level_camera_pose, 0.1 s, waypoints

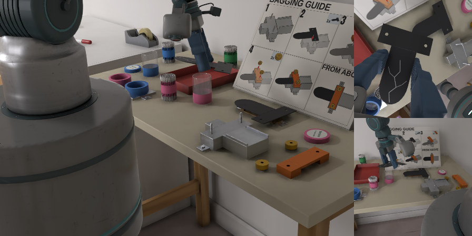R 51 394 1243, 24 96 -13, -18 -8 -98, 57. Camera 514, -2 40 92, 100 6 0
R513599561524596487482492402057

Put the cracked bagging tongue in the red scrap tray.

R515599580523597496507494400046
